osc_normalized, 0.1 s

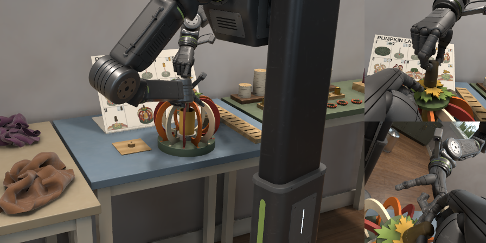R 354 -19 1035, 0 0 -100, -58 82 0, 9, tips 13 25 91, 15 55 91, 5 38 53, -9 36 47, -18 35 43. L 295 8 995, 12 -79 -60, -98 1 -20, 55, tips 13 7 104, 13 -86 105, 5 -36 62, -8 -33 56, -18 -33 50. Base. Camera -823 1020 1472, 71 -61 -35, -65 -76 1

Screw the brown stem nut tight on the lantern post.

[-0.003, -0.007, 0.000, -0.010, 0.005, -0.049, 1.00, 0.000, 0.000, 0.000, 0.000, 0.000, 0.000, 0.000, 0.000, 0.000, 0.000, 0.000, 0.000, 0.000, 0.000, 0.000, 0.000, 0.000, 0.000, 0.000, 0.000, 0.000, -0.37, 0.000, 0.000, 0.000, 0.000, 0.000, 0.000, 0.000, 0.000, 0.000, 0.000, 0.000, 0.000, 0.000, 0.000, 0.000, 0.000, 0.000, 0.000]
